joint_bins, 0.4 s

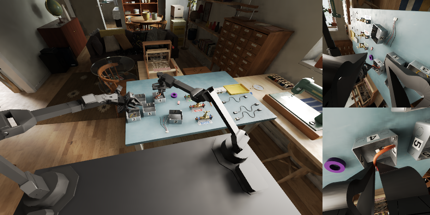R joints 31 53 40 -8 66 31, 627 -157 103, 37 8 -93, -5 100 6, 5. L joints 47 11 100 52 29 10, 368 21 231, 20 -78 -60, 9 62 -78, 36. Camera -128 -16 727, 67 -13 -73, -19 -98 0

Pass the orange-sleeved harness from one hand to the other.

122 103 137 171 162 166 0 137 151 91 91 128 68 140
